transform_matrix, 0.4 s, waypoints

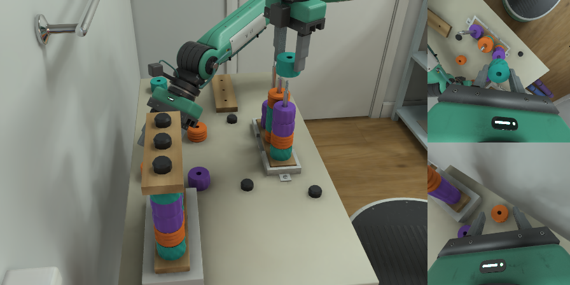R 807 159 69, 44 56 -71, 79 -62 0, 64. L 533 120 255, 0 0 -100, -60 80 0, 46. Base. Camera 645 881 616, 4 -80 -59, -100 -4 -2
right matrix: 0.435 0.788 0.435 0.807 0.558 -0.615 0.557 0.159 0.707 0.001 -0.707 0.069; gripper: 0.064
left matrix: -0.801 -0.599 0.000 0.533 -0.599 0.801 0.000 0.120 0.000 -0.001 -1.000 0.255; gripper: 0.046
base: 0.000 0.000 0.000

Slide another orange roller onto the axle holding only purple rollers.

right matrix: 0.435 0.788 0.436 0.812 0.555 -0.615 0.559 0.166 0.709 -0.001 -0.705 0.042
left matrix: -0.801 -0.599 0.001 0.533 -0.599 0.801 0.000 0.120 0.000 0.000 -1.000 0.235; gripper: 0.036
